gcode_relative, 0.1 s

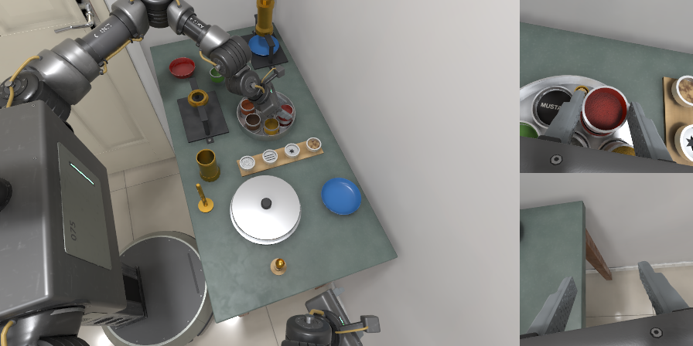R 572 -339 997, 64 7 -77, 10 -99 0, 70. L 675 261 929, 66 -5 -75, -9 -100 -1, 49. Base. Camera 368 -295 1697, 17 42 -89, 94 -34 2

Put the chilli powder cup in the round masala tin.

T2 G91 G1 X-0.1 Y0.0 Z-3.6 A0.0 B0.0 C0.0 S43.2
